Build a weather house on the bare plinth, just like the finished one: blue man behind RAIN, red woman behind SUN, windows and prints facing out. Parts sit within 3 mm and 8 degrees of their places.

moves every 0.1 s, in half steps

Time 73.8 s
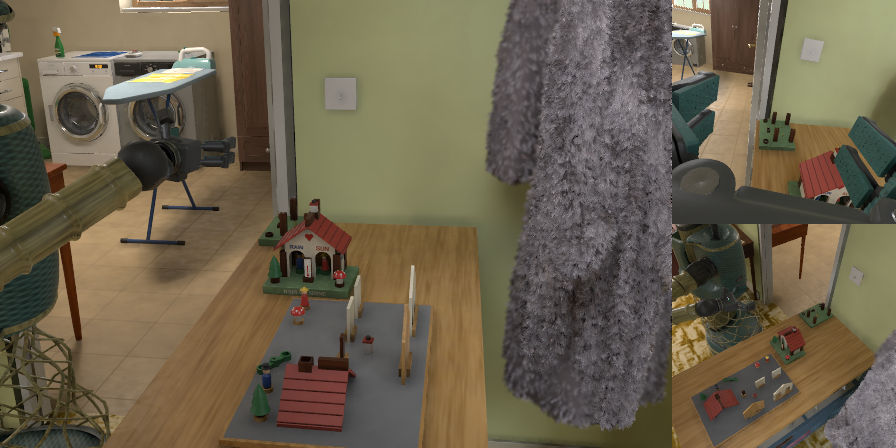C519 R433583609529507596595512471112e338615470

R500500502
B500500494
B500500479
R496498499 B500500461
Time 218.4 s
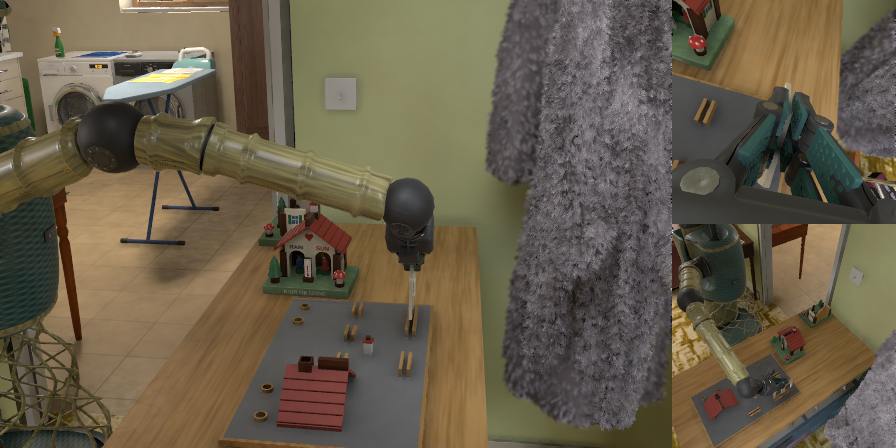C519 R533630572512567573599500484005e410564542

hold
hold
R498498502
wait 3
R500476502
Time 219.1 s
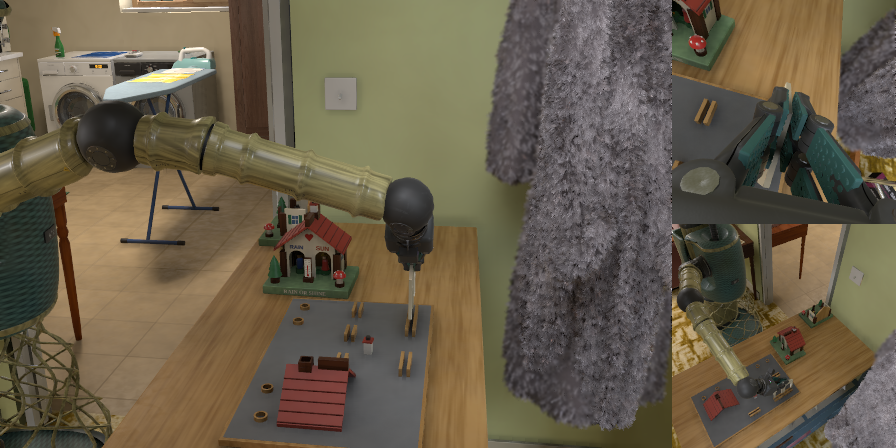C519 R533630572512567573599500484005e410564542

R498450502
R497422506
R495406511
R492396517
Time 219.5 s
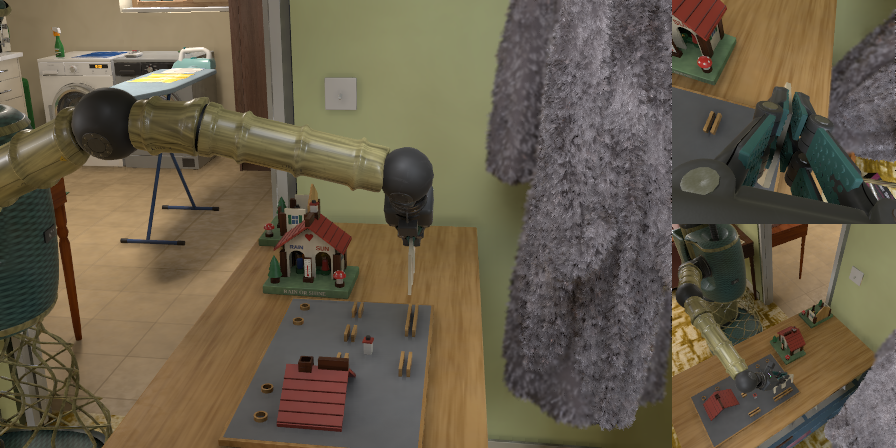C519 R533615573512567573599500483005e408558544

R487396526
R480400539e475448513
R474408553e471444513
R466430570e465438514
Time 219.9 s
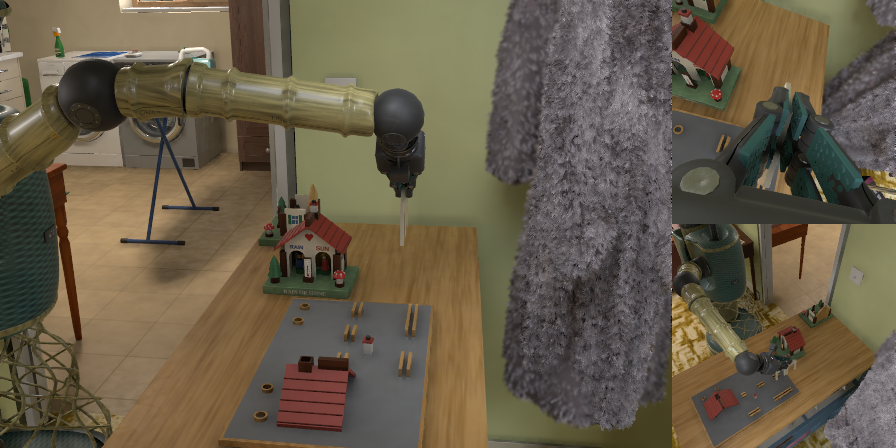C519 R529594581512567573599500483005e402546547

R459454585e460434517
R454476594e460436519
R451490598e462440520
R451498598e464448520
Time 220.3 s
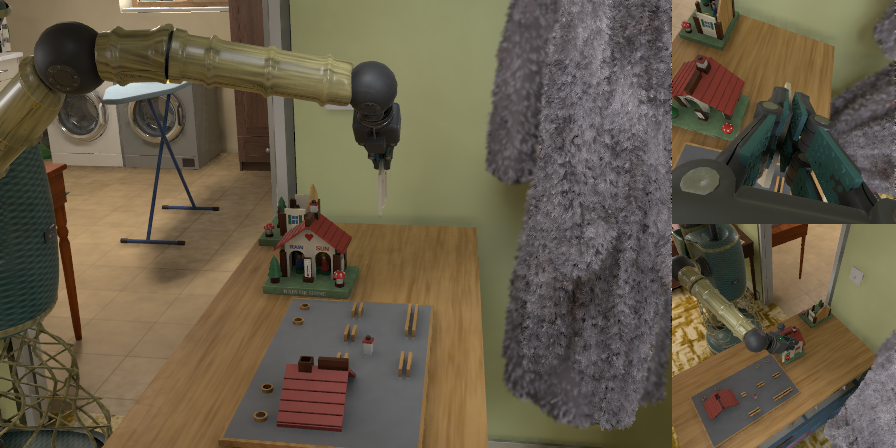C519 R520588600512567573599500483005e393532551

R451498598
R451498598
R451498598
R453500598
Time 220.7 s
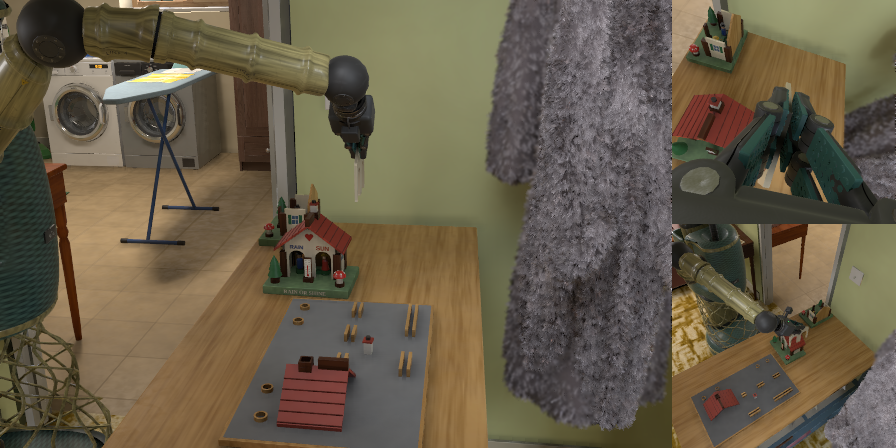C519 R509588622512567573599500483005e386522557

R453498598
R451498598
R451498598
R451498598
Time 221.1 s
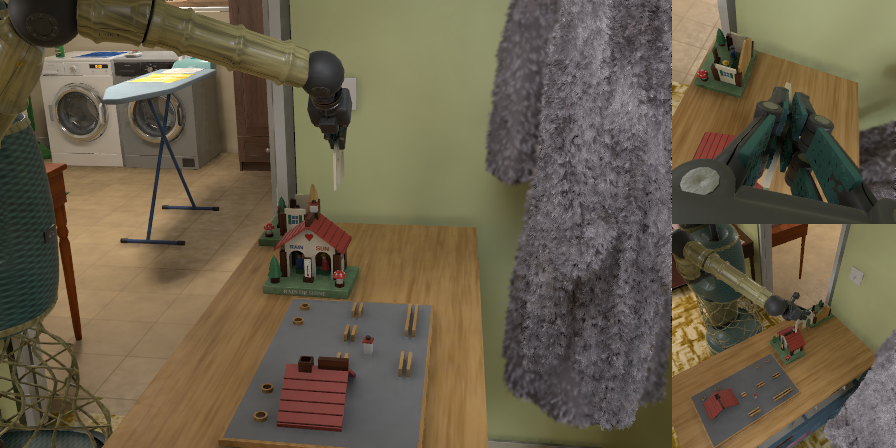C519 R498588643512567573599500483005e381515565

R451498598
R451500598
R451498598
R453500598
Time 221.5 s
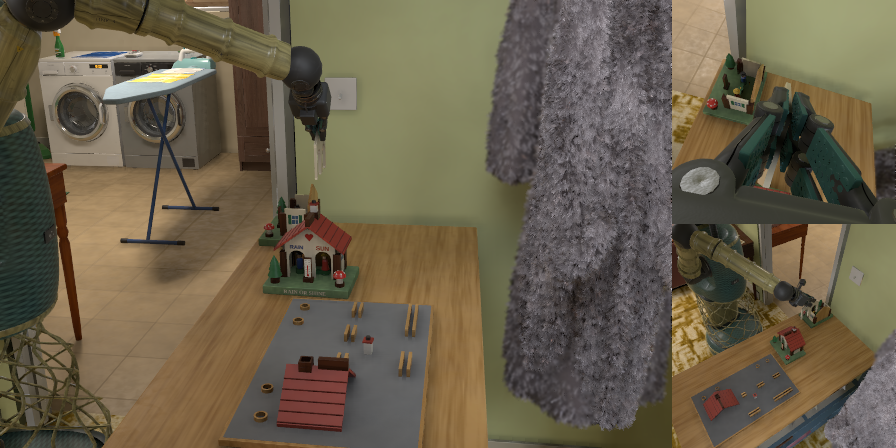C519 R488588664512567573599500483005e377509575

R451498598
R451498598
R451500598e489488544
R453506596
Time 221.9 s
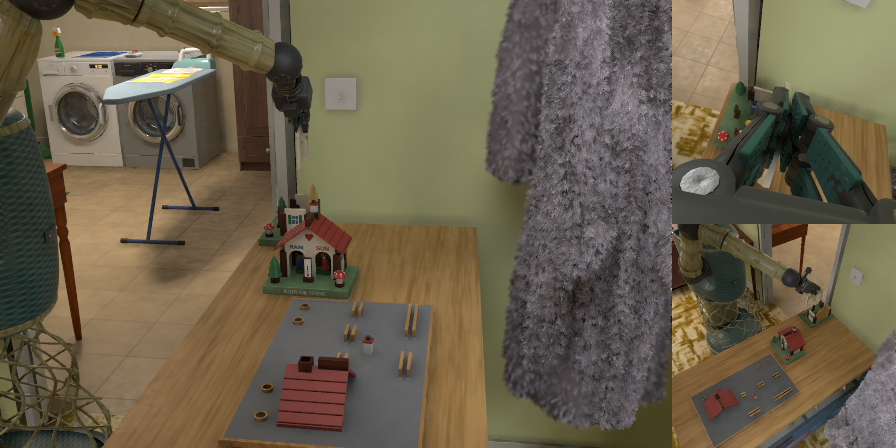C519 R477588686512567573599500483005e373506585

R454516594
R457538585
R464562575
R474584553
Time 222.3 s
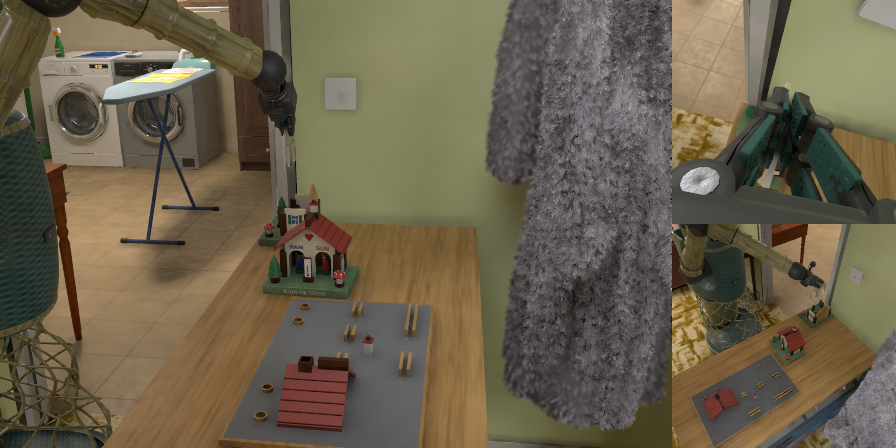C519 R468596705512567573599500483005e374506595

R484592534
R490590517
R495578509
R498560502
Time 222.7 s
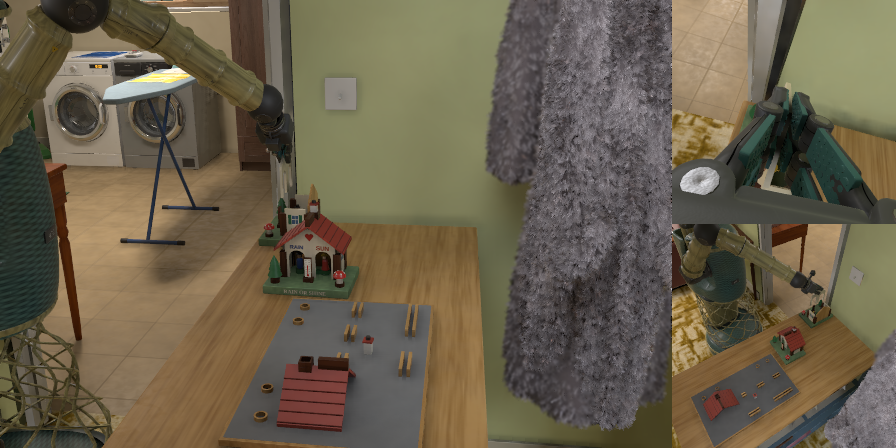C519 R465615710512567573599500483005e384514595

R498542500
R498522500
hold
hold
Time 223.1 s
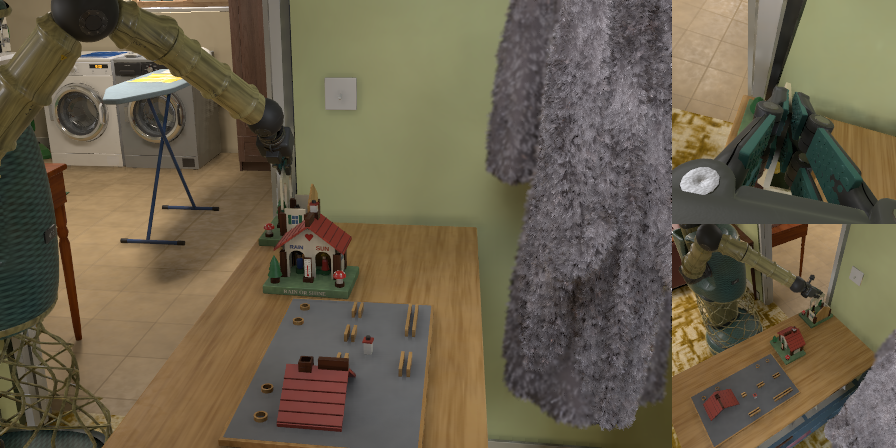C519 R465621710512567573599500483005e387516595

hold
hold
R502500500
hold
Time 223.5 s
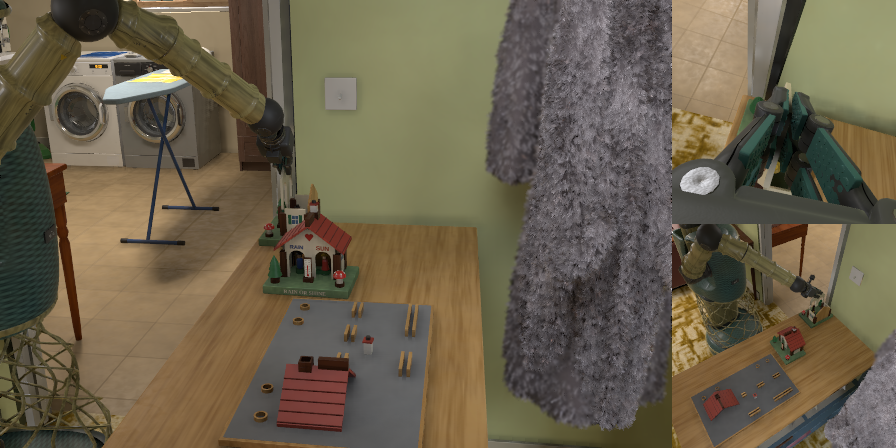C519 R465621710512567573599500483005e387516595

hold
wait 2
R500502498
R500506498
R500508500
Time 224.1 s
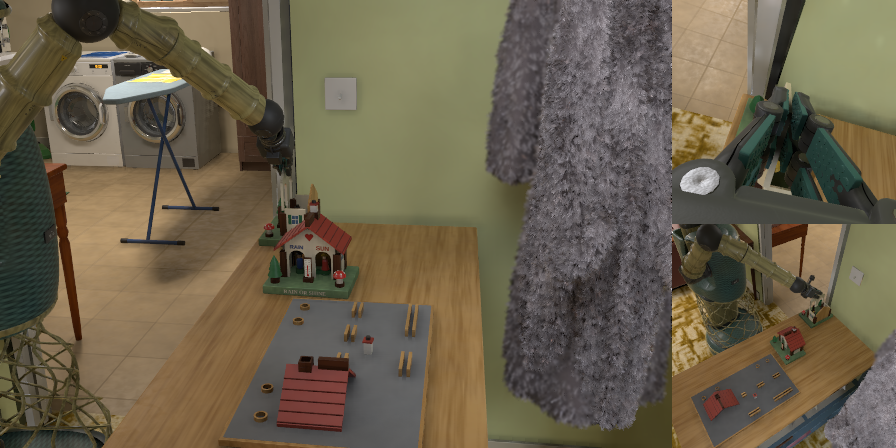C519 R465622710512567573599500483005e388517594

R500508500
R500506500
R498504500
R498504500
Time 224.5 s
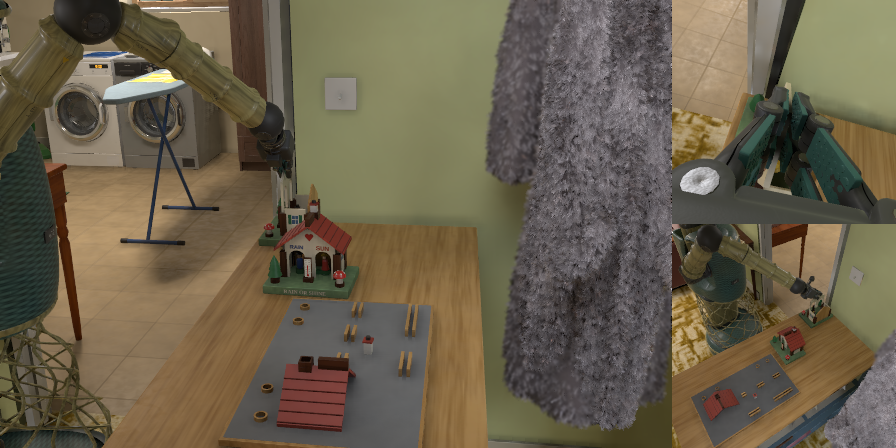C519 R465623710512567573599500483005e389518594

R500506500
R500506500
R500506500
hold
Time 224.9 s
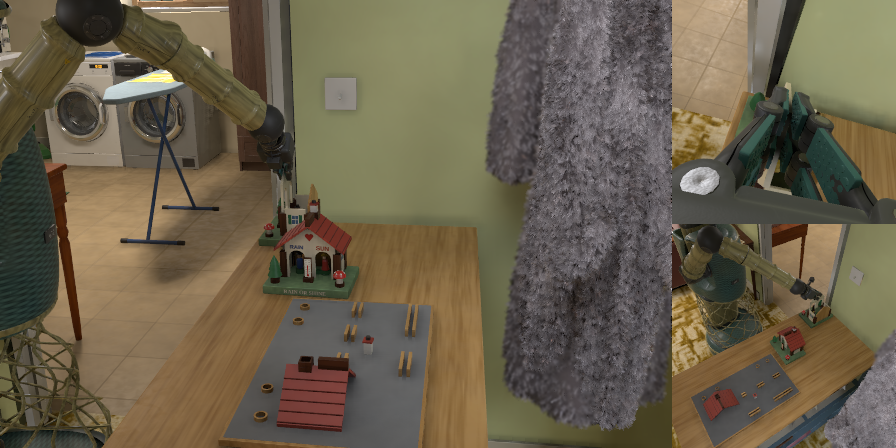C519 R465624710512567573599500483005e390518594

hold
hold
R500512500
R500526500
R500538500
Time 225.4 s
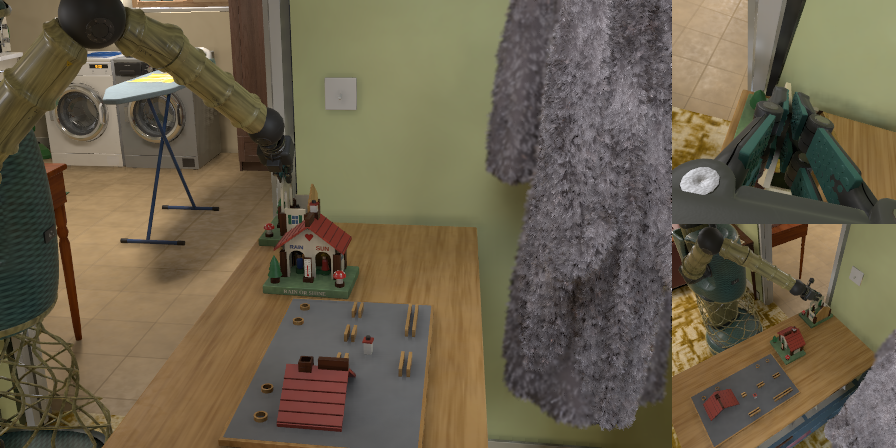C519 R465627710512567573599500483005e391520593

R500540500
R498536500
R500532500
R500524500
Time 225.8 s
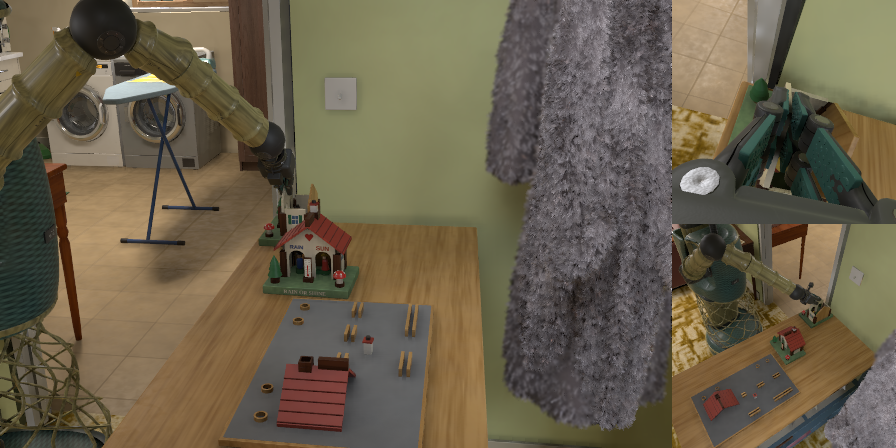C519 R465635710512567573599500483005e396525592

R500516500
R498508500
hold
hold
hold
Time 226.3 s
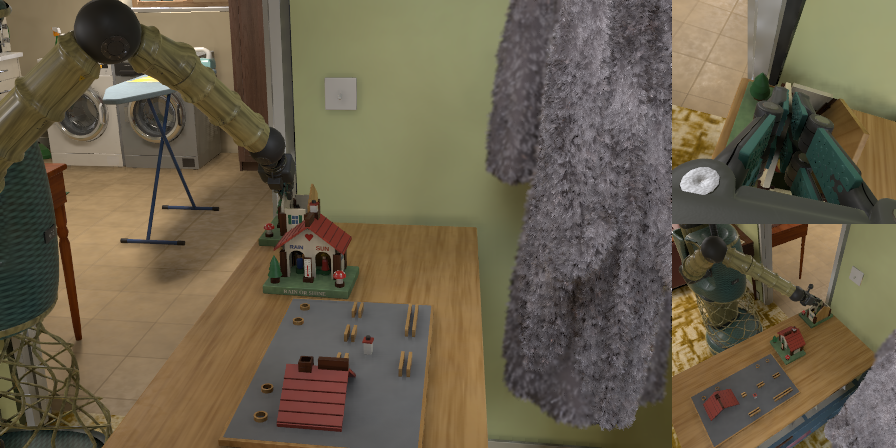C519 R465637710512567573599500483005e397526592

R500500500500500500510
R500500500500500500509
hold
hold
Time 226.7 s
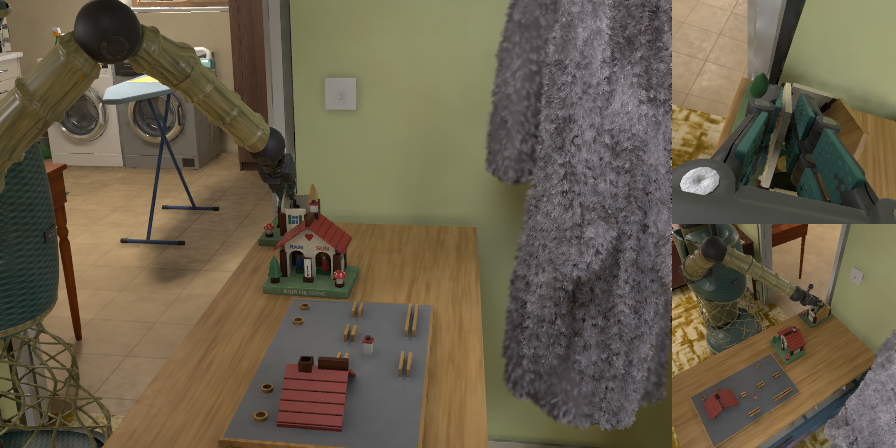C519 R465637710512567573599500483015e397526592

hold
hold
hold
R500476500
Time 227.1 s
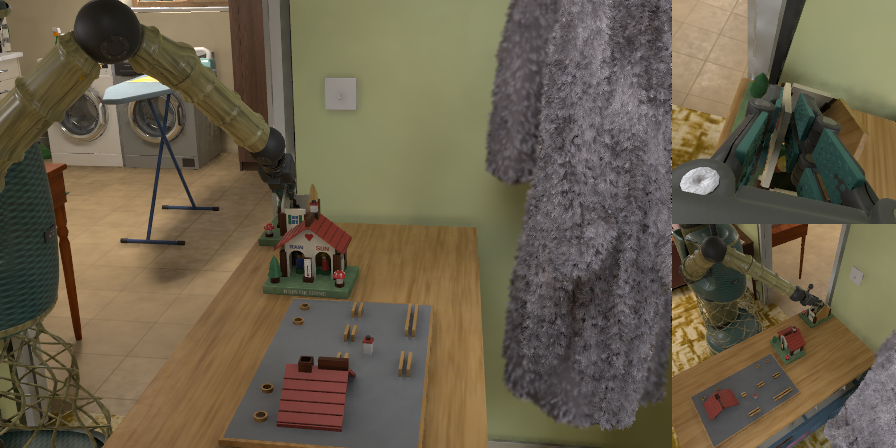C519 R465637710512567573599500483015e397526592

R500450500
R498424498500502500500
R500410496502504498515
R504402481503512494500
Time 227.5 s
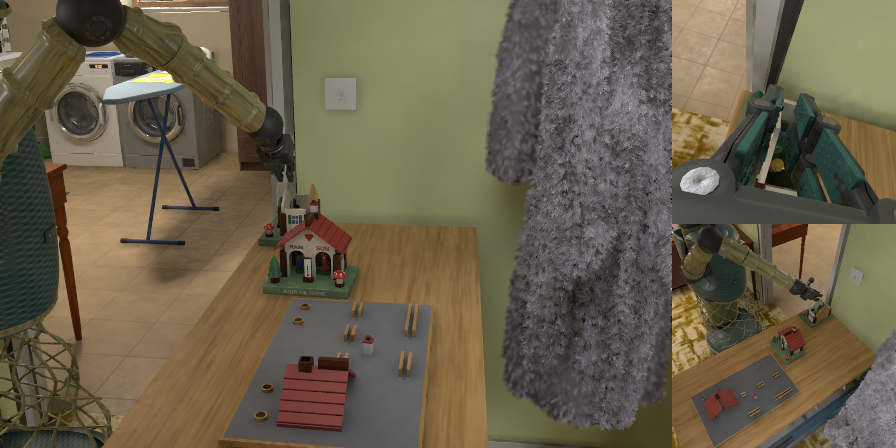C519 R465623709514567573598500482017e388517593

R506406463505520489500
R509422437505524487500
R514444416505526487500
R519470401503528488500
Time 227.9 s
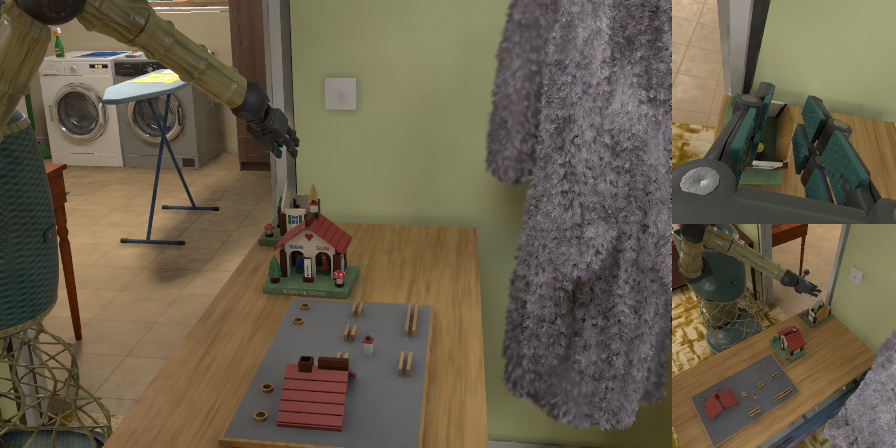C519 R467606696532562572593492465030e376508582

R518488395501530488500
R518496393501530488500
R518498393499532490500
R518502393497534490500
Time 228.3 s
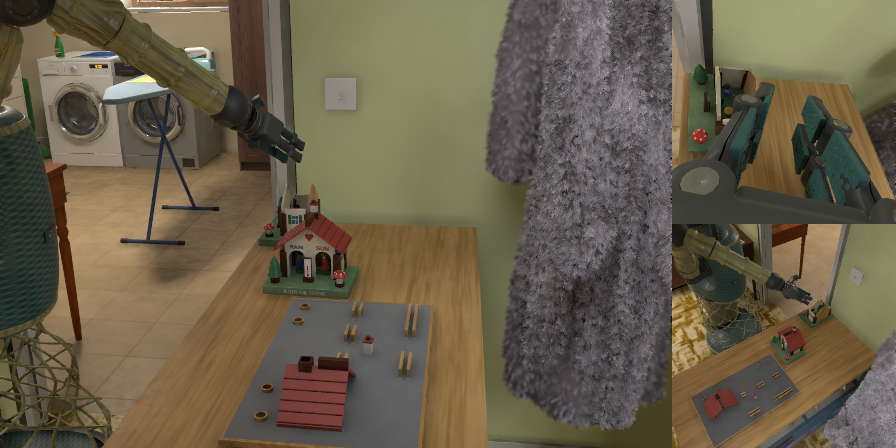C519 R472604673553558562582485445030e370507563

R516500395495534491500
R518500395495536493500e463484472
R518500393493536495500e459476493
R518502395492536497500e455470511
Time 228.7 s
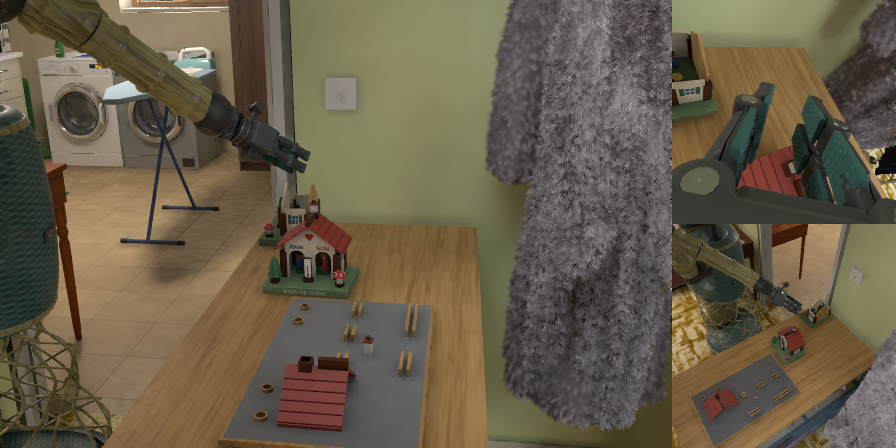C519 R475604649570556544564478426030e362505554

R518502395492538499500
R518500395492538501500
R516500395491538505500
R516500395491536507500
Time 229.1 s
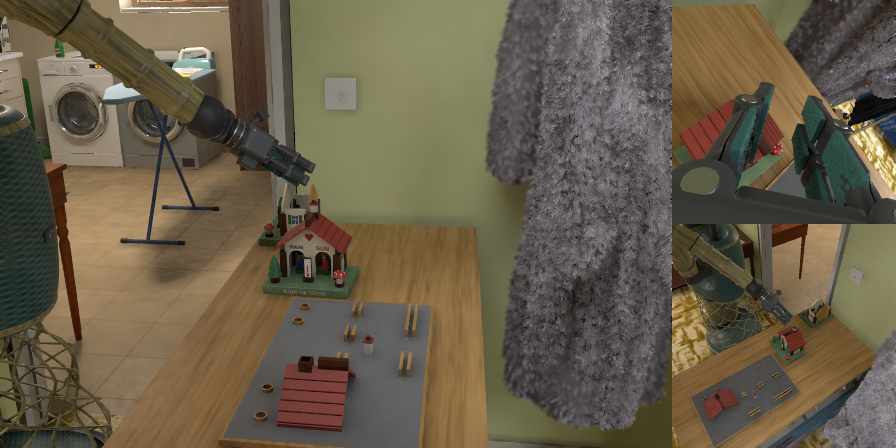C519 R479604626578559521542474413030e353498561

R517500399491534509500
R514500410491530511500e468466628
R511498424493526511500e480478623
R511498434495524509500e489488612
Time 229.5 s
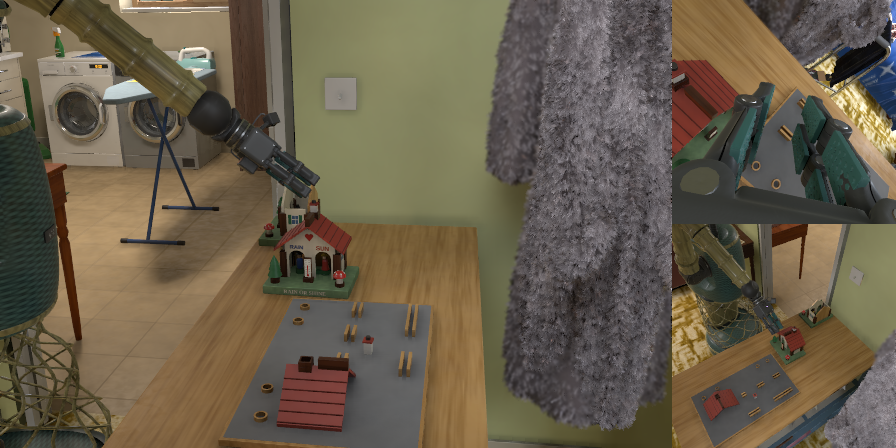C519 R482604606576565500524472407030e347492582

R513498436495520509500e502498538
R513498440495518509500e512506462
R509500437497518510500e514512430
R510502432497518512500
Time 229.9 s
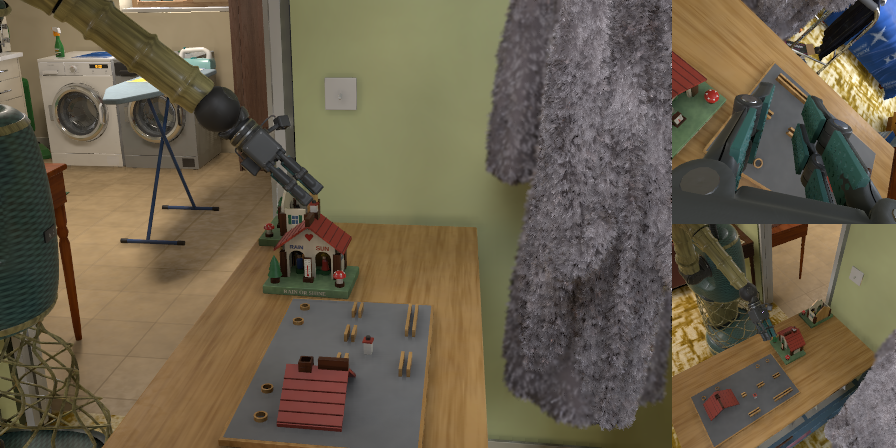C519 R484605592571570488513471405030e348492580

R513500420498522516500
R515502402498524520500
R514502392501524522500
R512502396503522524500
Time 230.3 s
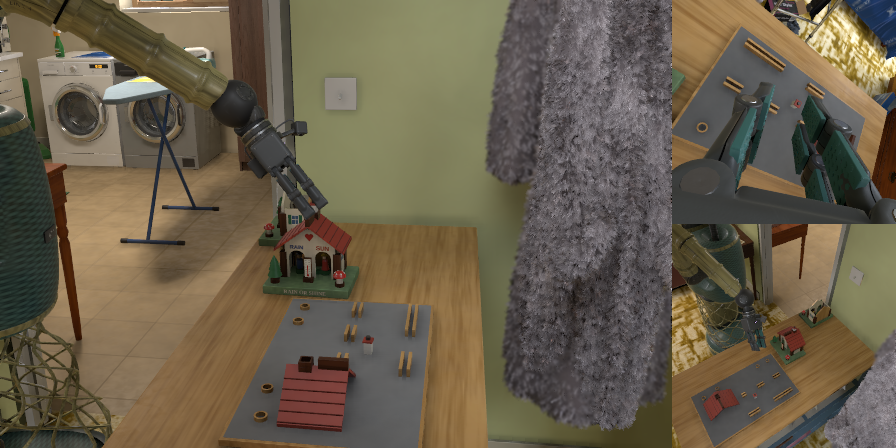C519 R487605572557579477501471404030e353499557

R512500398505520524500e525546406
R514500394507520523500
R516502391507518525500
R516500395509516525500
